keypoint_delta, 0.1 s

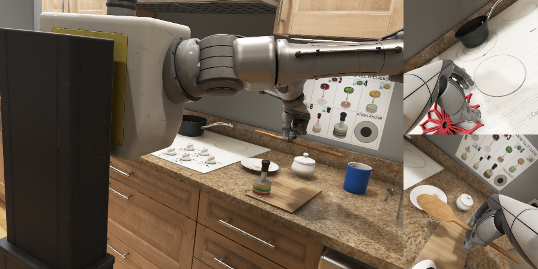R 312 252 1015, 1 100 0, 66 0 75, 0, tips 18 39 122, 19 61 124, 7 49 68, -11 47 60. L -309 385 1517, 7 100 -6, -66 0 -75, 57, tips 13 -14 134, 25 -87 136, 6 -87 135, -11 -88 132. Base. Camera 424, 3 25 97, 99 -10 0

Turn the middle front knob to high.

R500500500t500505499i501494497m500499501r500500500 L501497500502500503496500497t500498500i500502500m500502500r500502500
